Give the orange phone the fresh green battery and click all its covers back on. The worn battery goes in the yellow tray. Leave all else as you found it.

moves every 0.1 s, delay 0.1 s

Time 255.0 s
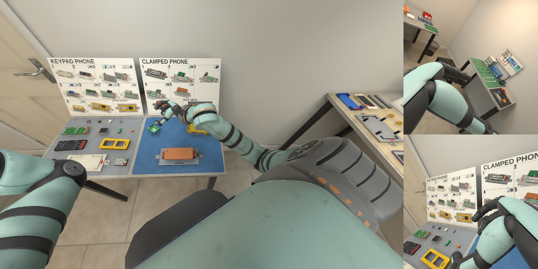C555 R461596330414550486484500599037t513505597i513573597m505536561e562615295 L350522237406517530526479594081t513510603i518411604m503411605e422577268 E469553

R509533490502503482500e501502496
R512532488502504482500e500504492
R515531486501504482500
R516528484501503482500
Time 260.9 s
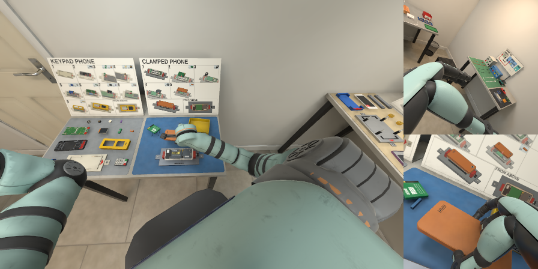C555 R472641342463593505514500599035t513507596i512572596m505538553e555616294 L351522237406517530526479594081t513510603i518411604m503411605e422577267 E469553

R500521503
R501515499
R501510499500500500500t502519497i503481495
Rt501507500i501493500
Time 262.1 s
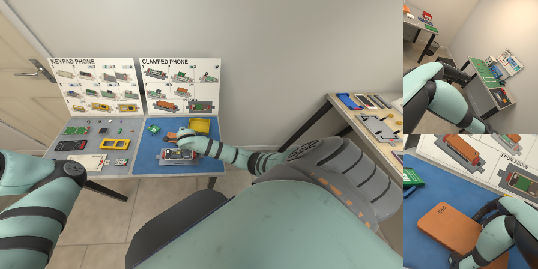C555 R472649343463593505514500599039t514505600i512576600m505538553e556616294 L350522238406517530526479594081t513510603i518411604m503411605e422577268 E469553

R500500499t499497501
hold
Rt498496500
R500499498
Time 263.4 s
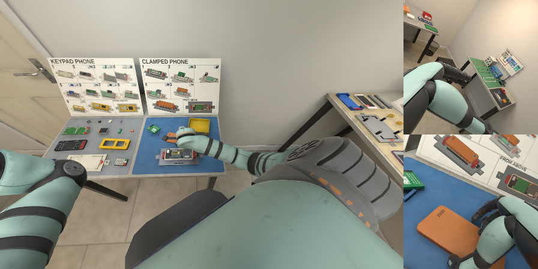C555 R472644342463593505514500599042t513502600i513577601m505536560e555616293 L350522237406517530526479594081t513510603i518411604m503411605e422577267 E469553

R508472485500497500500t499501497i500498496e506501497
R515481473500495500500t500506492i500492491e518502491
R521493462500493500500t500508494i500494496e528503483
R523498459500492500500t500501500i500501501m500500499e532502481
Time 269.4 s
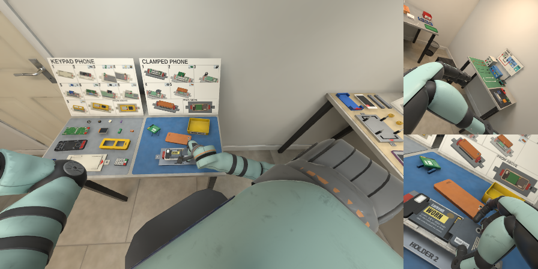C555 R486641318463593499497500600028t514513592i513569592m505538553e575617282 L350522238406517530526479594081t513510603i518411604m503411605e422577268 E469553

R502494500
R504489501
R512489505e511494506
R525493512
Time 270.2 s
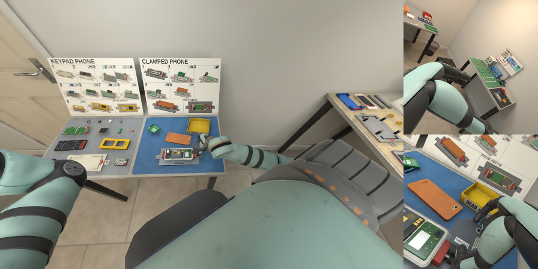C555 R503638327462593499497500600028t514513592i513569592m505538553e594604285 L350522238406517530526479594081t513510603i518411604m503411605e422577268 E469553

R520522510
R508522503
R501517499
R499511499
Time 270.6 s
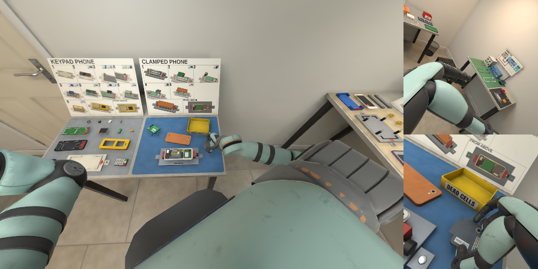C555 R510647331462593498497500600028t514513592i513569592m505538553e598602283 L350522238406517530526479594081t513510603i518411604m503411605e421577268 E469553

R500507499t500509497i502489497
Rt499500500i500499500
Rt499499500i500501501
R500498499t499498501i500502503
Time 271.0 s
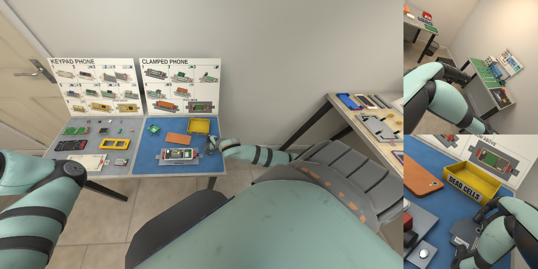C555 R510650331463593499497500600028t514512592i513569592m505538553e597603283 L350522238406517530526479594081t513510603i518411604m503411605e422577268 E469553

Ri500502503
Rt501499500
Rt501500500
R500498499
hold
R500497499
Rt499497500i499500498m500499504
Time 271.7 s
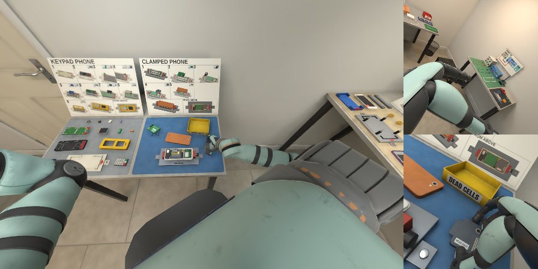C555 R510650331463593499497500600031t514511593i513571595m505538553e597603283 L350522238406517530526479594081t513510603i518411604m503411605e422577268 E469553

Rm500498506
Ri500500498m500499506
Rm500500505
Rm500501504
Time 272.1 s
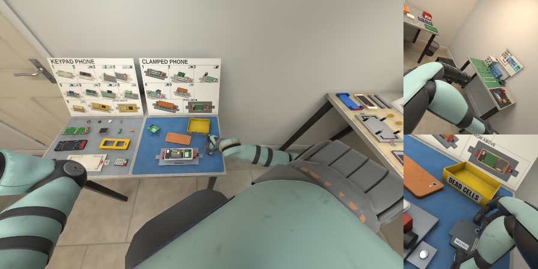C555 R510650331463593499497500600033t513508593i513570593m505536560e598603283 L350522238406517530526479594081t513510603i518411604m503411605e422577268 E469553

R500494499
R500486499
R496477498e501496508
R490469496
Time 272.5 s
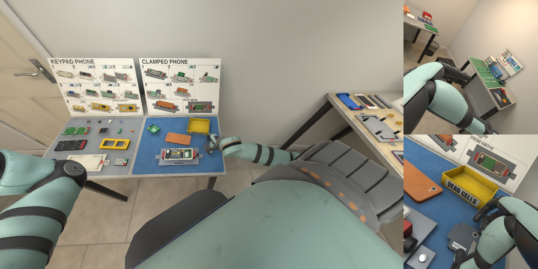C555 R509643331463593499497500600033t513508593i513570593m505537562e598602284 L350522238406517530526479594081t513510603i518411604m503411605e421577268 E469553

R477473492
R462486488
R453495485e453529504
R450498485e450526503
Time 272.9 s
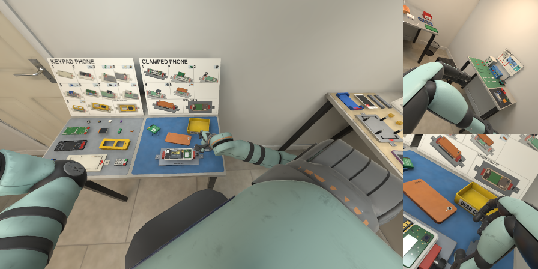C555 R495637326463593499497500600033t513508593i513570593m505537562e583611287 L350522238406517530526479594081t513510603i518411604m503411605e421577268 E469553

R451498485e449522500
R451498484e449518498
R453498484e451513497
R455498485e454509497
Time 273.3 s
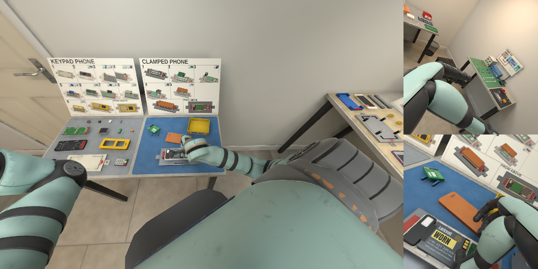C555 R473637320463593499497500600033t513508593i513570593m505537562e561619286 L350522238406517530526479594081t513510603i518411604m503411605e422577268 E469553

R464501488e465505498
R479507493
R492510497
R499510498
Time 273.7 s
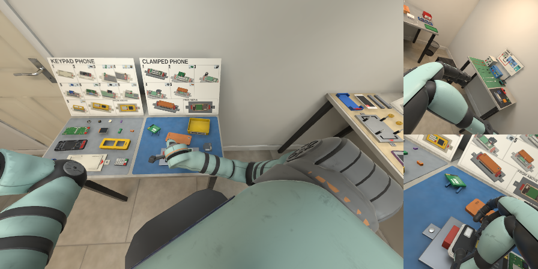C555 R462641317463593499497500600033t513508593i513570593m505537562e551620285 L350522238406517530526479594081t513510603i518411604m503411605e422577268 E469553

R501506499
R501502500
hold
hold
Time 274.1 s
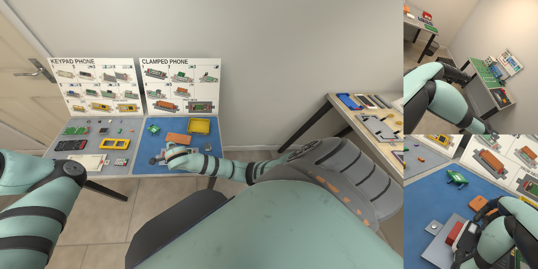C555 R462643317463593499497500600033t513508593i513570593m505537562e552620286 L350522238406517530526479594081t513510603i518411604m503411605e422577268 E469553

Rt500505498i500495499
hold
Ri500496499
Rt501505499i500502499
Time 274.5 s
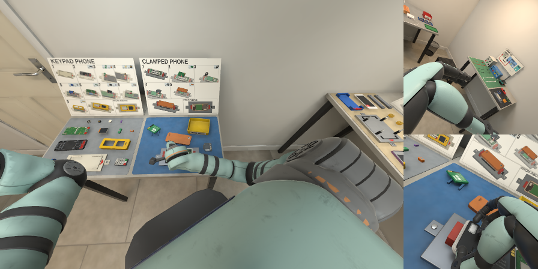C555 R462642317463593499497500600028t513512591i513568592m505537562e552620286 L350522237406517530526479594081t513510603i518411604m503411605e422577268 E469553

Rt500504499i500499499
Rt501509498i501493498m500500498
Rt501514497i502486497m500500497
Rt501515497i502485497
Rt501515496i502485496m500500497
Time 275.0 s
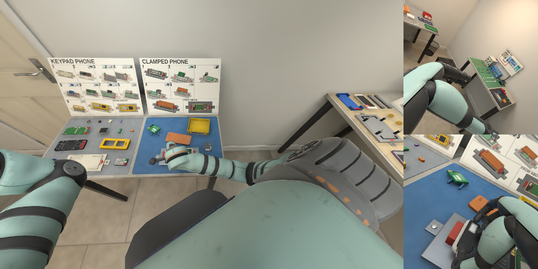C555 R462642317463593499497500600028t513513591i513569592m505537560e552620286 L350522238406517530526479594081t513510603i518411604m503411605e422577268 E469553

hold
Rm500500497
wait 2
Rt501517494i502483494m500500498
R501498500t501518494m500500498
Rm500500498
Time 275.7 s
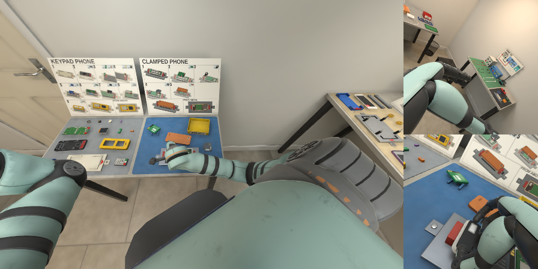C555 R462642317463593499497500600027t513513592i513569592m505537555e552620286 L350522238406517530526479594081t513510603i518411604m503411605e422577268 E469553

R501497500i503482494m500501498
hold
R500497499
R500497499
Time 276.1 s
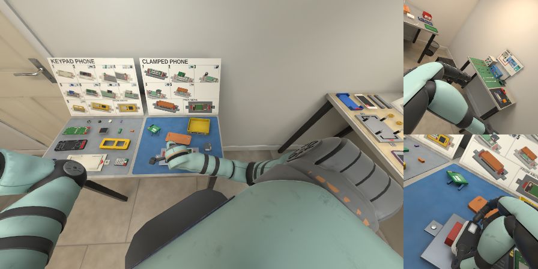C555 R462642317463593499497500600028t514513592i513569592m505538553e552620285 L350522238406517530526479594081t513510603i518411604m503411605e422577268 E469553

hold
R500496500
R500495499
R499492499
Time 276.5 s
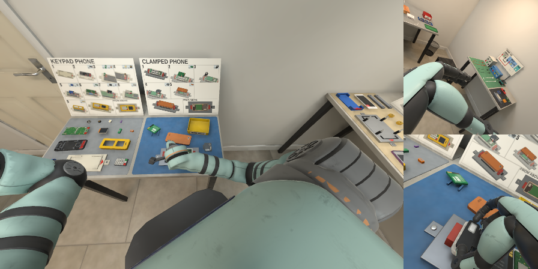C555 R462641317463593499497500600028t514513592i514569592m505538553e551620285 L350522238406517530526479594081t513510603i518411604m503411605e422577268 E469553

R496489499
R484490498e481498504
R470493498
R460497498
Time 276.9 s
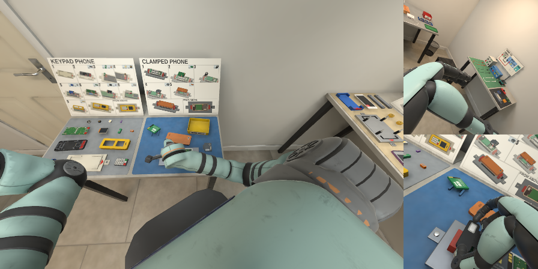C555 R457638317463593499497500600028t514513592i514569592m505538553e542620286 L350522238406517530526479594081t513510603i518411604m503411605e422577268 E469553

R457501497
R466512497e473492506
R479522498e487494508
R492522500
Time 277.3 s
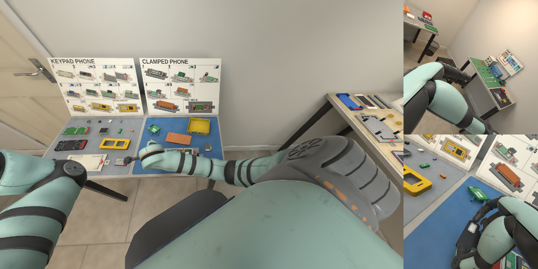C555 R440643316463593499497500600028t514513592i514569592m505538553e531617288 L351522237406517530526479594081t513510603i518411604m503411605e422577268 E469553

R499517500
R502513500
R502509499t500514496i501486496
R501504499t500505499i500495499
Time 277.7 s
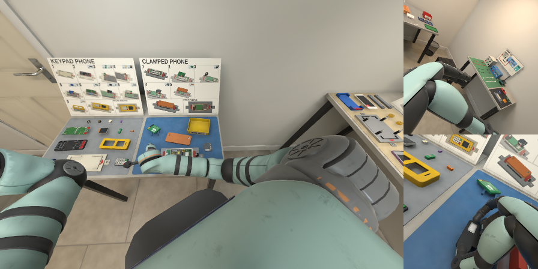C555 R439650316463593499497500600028t514513592i513569592m505538553e531617288 L351522237406517530526479594081t513510603i518411604m503411605e422577268 E469553

Rt500499500i500500501
Rt499499500i501502502
Rt499498501i501502503
Rt500498500i500502502
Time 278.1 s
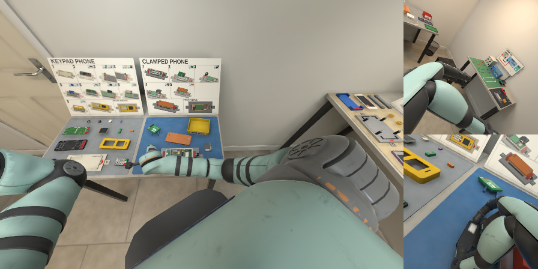C555 R439650316463593499497500600029t513512592i514570594m505538553e531617288 L351522237406517530526479594081t513510603i518411604m503411605e422577268 E469553

Rt500496501i499500499m500499504
Rt500497500i499499497m500498506
R501498500m500499506
R501497500i500500499m500500505
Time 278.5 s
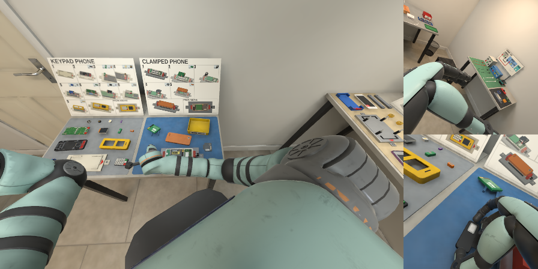C555 R439650316463593499497500600032t513509592i513570593m505536558e531617288 L351522237406517530526479594081t513510603i518411604m503411605e422577268 E469553

R501496499m500500504
Rt500499500
hold
hold
R501491500
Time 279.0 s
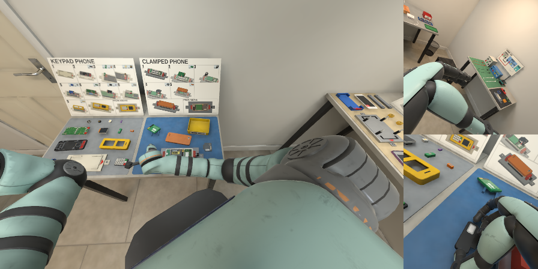C555 R439649316463593499497500600033t513508592i513570592m505536562e531617288 L351522237406517530526479594081t513510603i518411604m503411605e422577268 E469553

R501483500
R505474500e500500500
R512469500e505501499
R528478500e519505497
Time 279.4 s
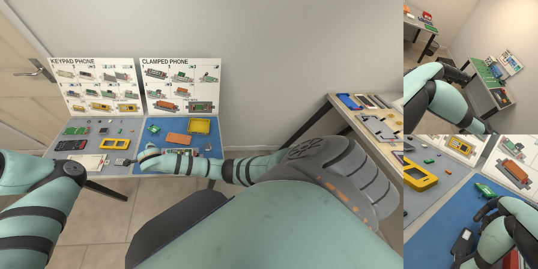C555 R441641316463593499497500600033t513508592i513570592m505536562e532617287 L351522237406517530526479594081t513510603i518411604m503411605e422577268 E469553

R542490501e535507499
R548497502e544505503
R549500502e546502502
R545501502e544500499
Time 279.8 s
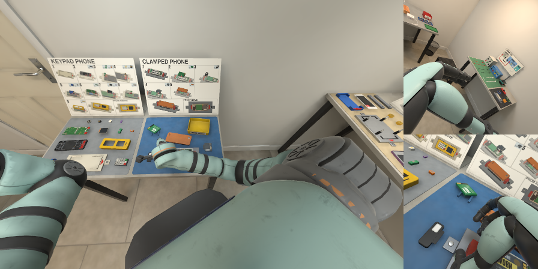C555 R458637317462593499497500600033t513508592i513570592m505536562e550619287 L350522237406517530526479594081t513510603i518411604m503411605e422577268 E469553

R539503501e539498498
R526507500
R513511500
R504511500
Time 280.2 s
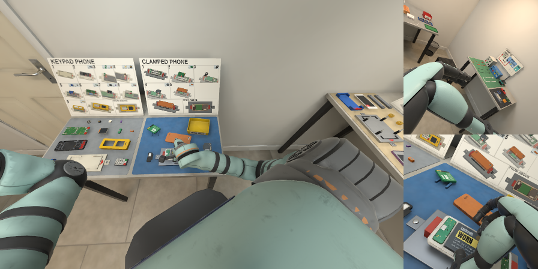C555 R472640317462593499497500600033t513508592i513570592m505536562e562619287 L350522238406517530526479594081t513510603i518411604m503411605e422577268 E469553

R501508499
R501504499
hold
hold
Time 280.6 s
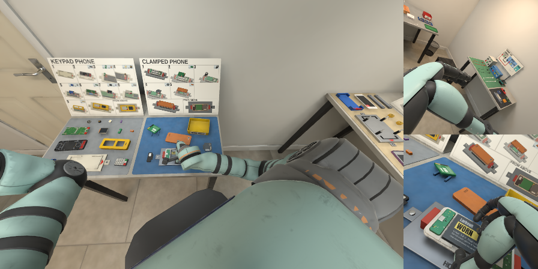C555 R473643317463593499497500600033t513508592i513570592m505536562e563618286 L350522238406517530526479594081t513510603i518411604m503411605e422577268 E469553

Rt500503498i500497499
Rt500505498i500495499
hold
Rt500504500i500495500
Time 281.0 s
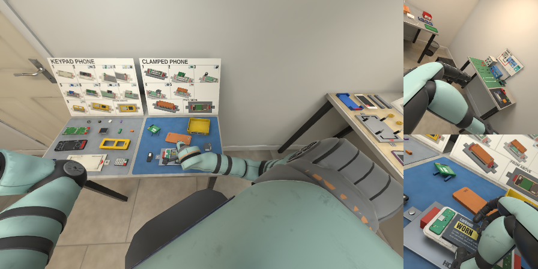C555 R473643317463593499497500600026t513512590i513566592m505536562e563618286 L350522238406517530526479594081t513510603i518411604m503411605e422577268 E469553

Rt501505500i500500499
Ri500501500
Rt500502499i500496499
Rt500507499i501490498m500500498
Rt501512497i503485495m500500497
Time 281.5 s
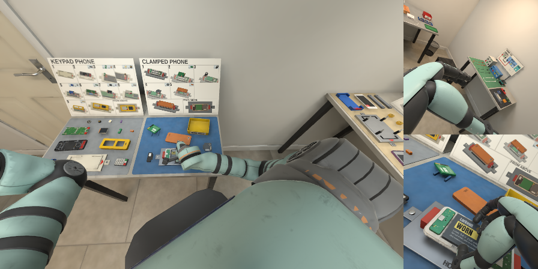C555 R473643317463593499497500600025t513514591i513567591m505536562e563618287 L350522238406517530526479594081t513510603i518411604m503411605e422577268 E469553

Rt501514497i503484495
Rm500500497
Rm500500497
Rt500514496
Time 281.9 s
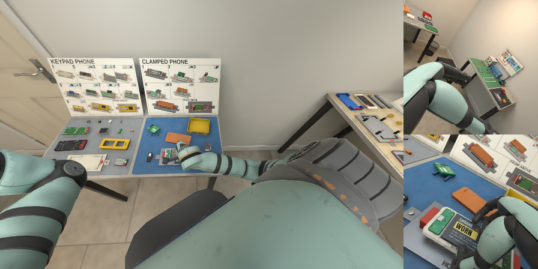C555 R473643317463593499497500600025t514514591i514566592m505536556e563618286 L350522238406517530526479594081t513510603i518411604m503411605e422577268 E469553

Rm500500497
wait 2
Rt500516495i502482493m500501498
R499498499t501517495
hold
R500498499m500501499
hold
R500497499
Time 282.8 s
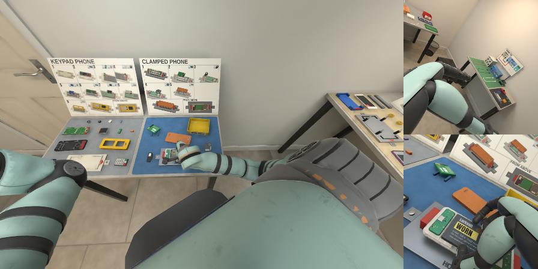C555 R473643317463593498497500600026t513514591i513566592m505538553e563618286 L350522238406517530526479594081t513510603i518411604m503411605e422577268 E469553

hold
R500498499
R500497499t500513495i502486495
Rt500508497i502490497m500500499
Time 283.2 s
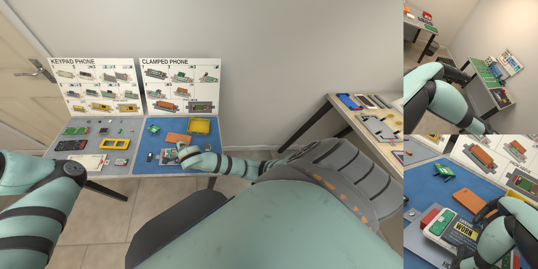C555 R473642317463593499497500600026t514514592i513566592m505538553e563619286 L350522238406517530526479594081t513510603i518411604m503411605e422577268 E469553

R500496499t500507497i502491497
R500495499
R502491501
R504488504500499500500
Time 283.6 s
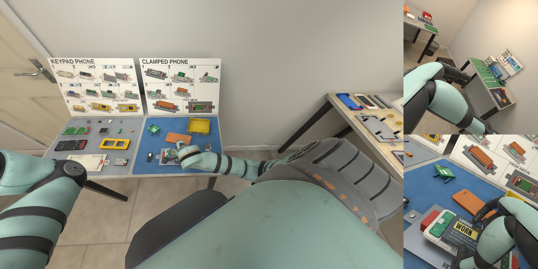C555 R473641317463593499497500600026t514514591i514566592m505538552e562619286 L350522238406517530526479594081t513510603i518411604m503411605e422577268 E469553

R507490510500494500500t500509498i501489497m500500501e511491517
R511494518500489500500t500511497i501487496e523482529
R515496526500485500500t500512496i502485495
R518497531500483500500t500515496i502484495
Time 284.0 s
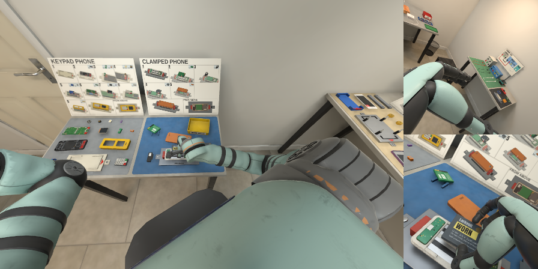C555 R477638325464593493482500598026t514514591i513566592m505538553e571612297 L350522238406517530526479594081t513510603i518411604m503411605e422577268 E469553

R520498532500482501500t500516495i502482494
R520499532500481501500t500517495i502482493
R519498532500482500500
R519498532500482500500i503482493
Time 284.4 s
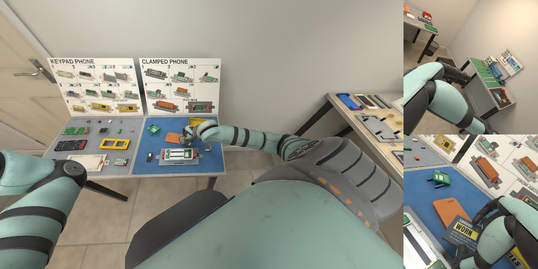C555 R485638337466593484458500591025t513514591i513566592m505538553e583596309 L350522237406517530526479594081t513510603i518411604m503411605e422577267 E469553

R519498532500482500500
R519498533500482500500
R519498532500482500500
R518498530500484500500
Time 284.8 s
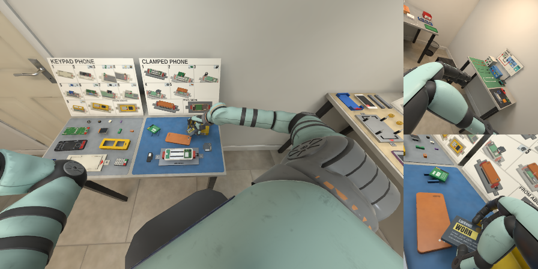C555 R493638351472593476435500576015t513520590i515557589m505538553e587579318 L350522237406517530526479594081t513510603i518411604m503411605e422577267 E469553

R513501522500489501500t502511496i501492498
R507504512500493501500t500490504i498504506m500498509
R503502504t500492504i499501506
Rt500494504i499500505
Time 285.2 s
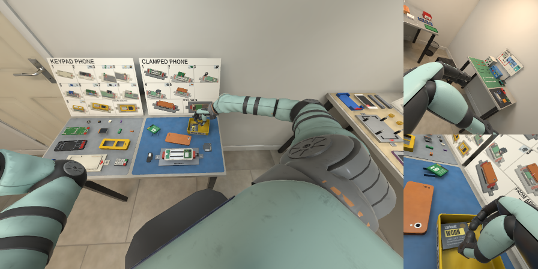C555 R498639360475592471424500565002t514528588i516549589m505536557e586577320 L351522237406517530526479594081t513510603i518411604m503411605e422577267 E469553

Ri500497501
Rt501503500i501495500m500501501
Rt500505500i501495500
Rt500505500i501495500
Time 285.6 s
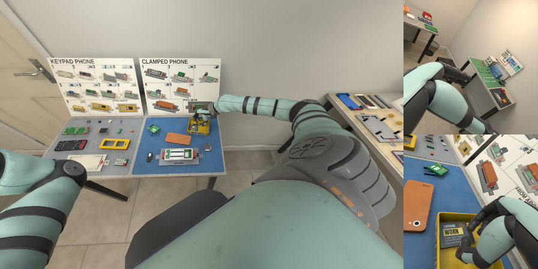C555 R498639360475593472424500565001t515527591i516545592m505537562e586577320 L351522237406517530526479594081t513510603i518411604m503411605e422577267 E469553

Rt500505500
Rt500504500
R496495499500502500500t500504500
R490492499500505500500t500501500i499504500
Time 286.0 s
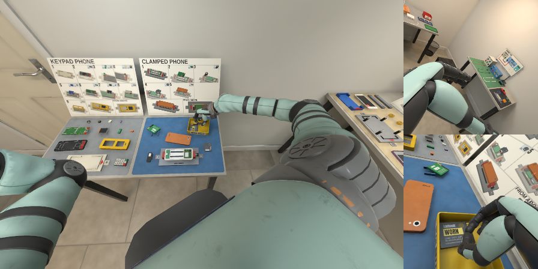C555 R498639360475593472425500566000t515532591i516543592m505537562e586576320 L351522237406517530526479594081t513510603i518411604m503411605e422577267 E469553

R483494498499510499500t500495500i499510500
R478497497498515499500t500489499i498515499
R475497498499518499500t499484500i498517500
R473498498499519499500t498482501i497518500
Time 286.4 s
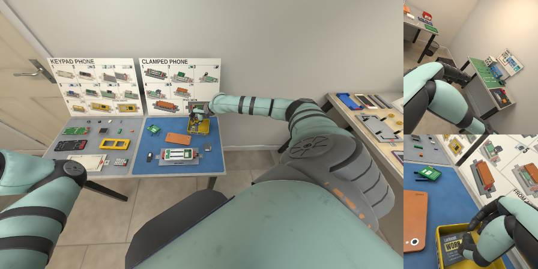C555 R490637360471592474437502578008t515525591i515554592m505537562e581579322 L351522237406517530526479594081t513510603i518411604m503411605e422577267 E469553

R473498498499519499500i498513500
R473498498499519499500t499492500
R473498498499519500500
R473499498499518499500
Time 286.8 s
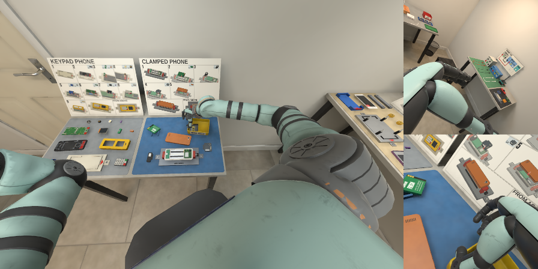C555 R476637360465592482465505594031t513510591i513570592m505537562e570588322 L351522237406517530526479594081t513510603i518411604m503411605e422577267 E469553

R473498498499518499500
R473498497499519499500
R473499497499519499500
R472499497499518499500
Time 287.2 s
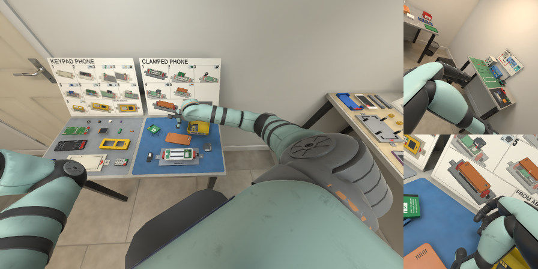C555 R466637360463592489489507599032t513509591i513570592m505537562e555595320 L351522237406517530526479594081t513510603i518411604m503411605e422577267 E469553

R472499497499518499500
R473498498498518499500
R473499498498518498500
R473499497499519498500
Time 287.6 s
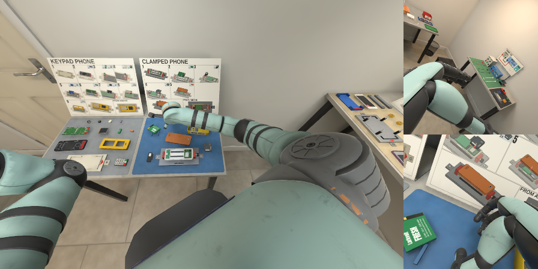C555 R452637360463593498520511597032t513509591i513570592m505537562e536598317 L351522237406517530526479594081t513510603i518411604m503411605e422577267 E469553

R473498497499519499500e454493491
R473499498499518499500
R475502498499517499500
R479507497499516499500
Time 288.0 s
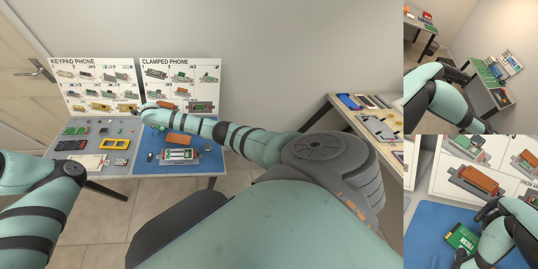C555 R440638360465593506547512588032t513509591i513570592m505537562e516594312 L351522237406517530526479594081t513510603i518411604m503411605e422577267 E469553

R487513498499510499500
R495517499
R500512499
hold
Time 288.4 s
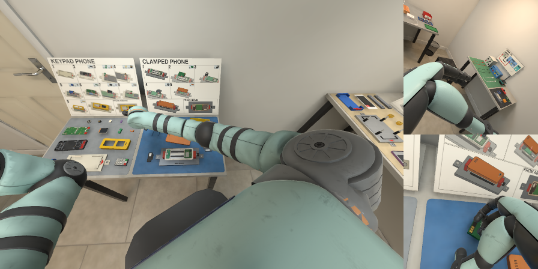C555 R437644360466594509555512583032t513509591i513570592m505537562e508591309 L351522237406517530526479594081t513510603i518411604m503411605e422577268 E469553

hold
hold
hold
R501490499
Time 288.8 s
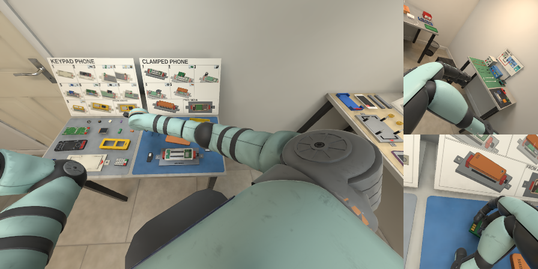C555 R436644360466594508554512583032t513509591i513570592m505537562e508591309 L351522237406517530526479594081t513510603i518411604m503411605e422577267 E469553

R504482500501500500500
R516482504504501499500
R526487508508501499500
R527501509509501499500e524511507
